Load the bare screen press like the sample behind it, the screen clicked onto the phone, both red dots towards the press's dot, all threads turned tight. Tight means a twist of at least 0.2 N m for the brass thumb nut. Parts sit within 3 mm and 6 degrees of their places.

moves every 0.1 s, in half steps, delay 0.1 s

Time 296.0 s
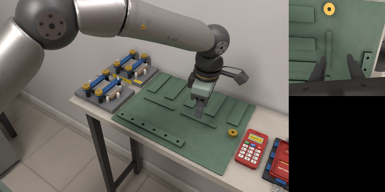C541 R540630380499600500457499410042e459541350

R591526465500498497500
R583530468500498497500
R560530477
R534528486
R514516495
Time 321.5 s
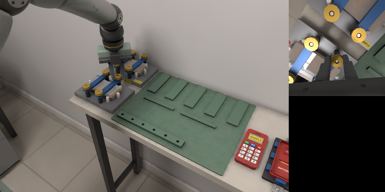C541 R471633431500600500600500502024e437529360

R499500498498618501500
R499500498498618501500
R499500498500618500500
R499500498500618500500
R499500498500618500500e479502515
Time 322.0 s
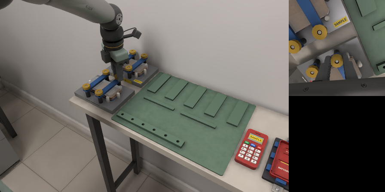C541 R472633431500600500544500410024e429528366

R499500498500618500500
R499500498500616500500
R500500500500616500500
R500500500500618500500
R500500500500618500500
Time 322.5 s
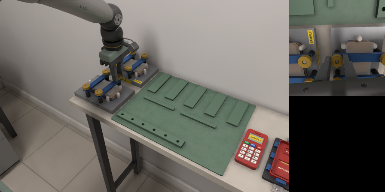C541 R472633431500600500439500421024e422529370

R500500500500618500500
R500500500500618500500
R500500500500618500500
R500500500500610500512
R500500500500568500500
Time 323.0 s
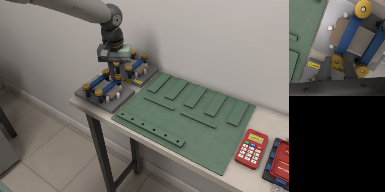C541 R471633431500600500402500521024e414532376

hold
hold
R500500500500492500500
R500500500500450500500
R500500500500406500500
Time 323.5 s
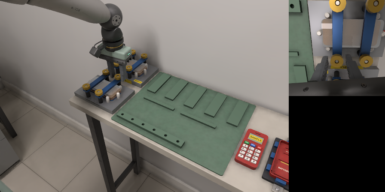C541 R471633431500600500412500547036e412533377

R500500500500386500500
R500500500500382500500
R500500500500382500500
R500500500500382500500
R500498500500382500500
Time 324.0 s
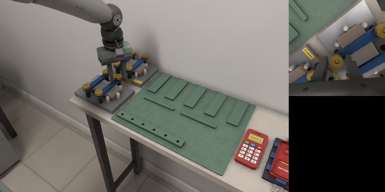C541 R471633431500600500413500450036e419530372

R500500500500382500500
R500500500500382500500
R500500500500382500500
R500500500500382500500
R500500500500382500500
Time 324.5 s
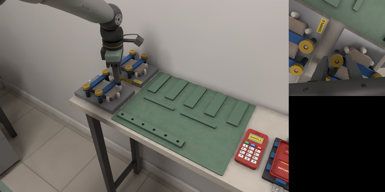C541 R471633431500600500508500400036e426529367

R500500500500382500500
R500500500500382500500
R500500500498384501500
R500500500500384500500
R500500500500382500500
